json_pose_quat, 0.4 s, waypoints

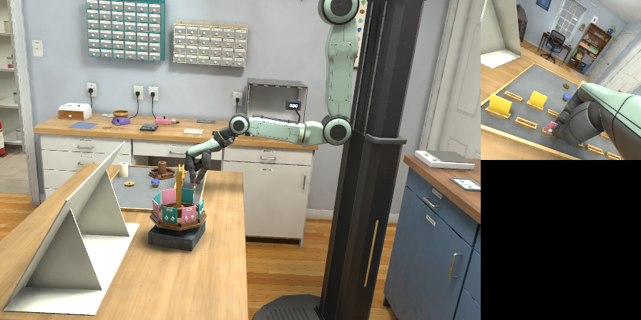R 518 -71 60, 14 9 -99, 94 -34 10, 0, tips 19 45 149, 23 61 150, 8 52 86, -14 49 76. Base. Camera 639 1329 601, -19 -93 -31, -98 18 6
{"arm": {"position": [0.518, -0.071, 0.060], "rotation": [0.004, 0.814, 0.575, 0.082], "gripper": 0.000, "thumb": [0.019, 0.045, 0.149], "index": [0.023, 0.061, 0.150], "middle": [0.008, 0.052, 0.086], "ring": [-0.014, 0.049, 0.076]}, "base": [0.000, 0.000, 0.000]}

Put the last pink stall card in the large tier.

{"arm": {"position": [0.519, -0.052, 0.088], "rotation": [-0.002, 0.804, 0.589, 0.083], "thumb": [0.021, 0.057, 0.145], "index": [0.024, 0.057, 0.147], "middle": [0.008, 0.052, 0.080], "ring": [-0.014, 0.050, 0.071]}}
